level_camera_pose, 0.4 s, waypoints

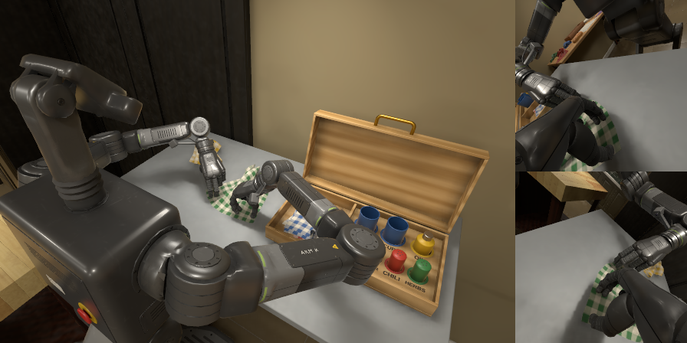R -49 697 675, 0 100 0, -87 0 49, 39, tips 15 20 124, 24 74 125, 7 74 125, -10 40 66, -21 39 59. L -177 697 791, 0 100 0, -40 0 91, 45, tips 15 -16 125, 24 -75 125, 6 -76 126, -10 -40 66, -21 -39 59. Base. Camera 724, -1 62 79, 100 1 0
R488674419500600500413500549039t500500500i500500500m500500500r500500500l500500500 L456674448500600500460500591045t500500500i500500500m500500500r500500500l500500500 B500500500

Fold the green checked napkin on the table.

R488676419500600500413500549039 L456676448500600500460500591034t500491499i499505499m500505498r500500499l500500499
